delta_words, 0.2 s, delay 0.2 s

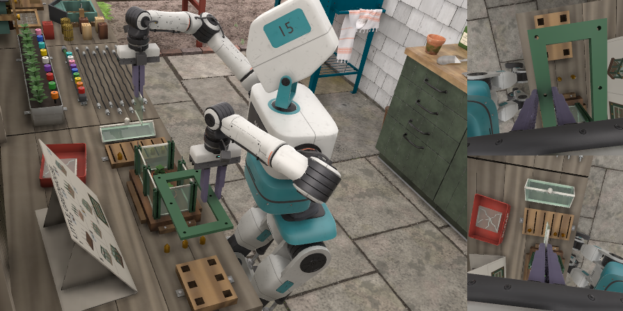R -232 802 1442, 0 100 0, 92 0 40, 3. L 35 873 1027, 0 100 0, -92 0 -40, 30. Base. Camera 1079, 7 58 81, 99 -11 0

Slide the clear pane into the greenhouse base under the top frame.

R right 67 up 15 near 63 tipaway 0 close 3 L right 0 tipaway 0 close 30 B500500500
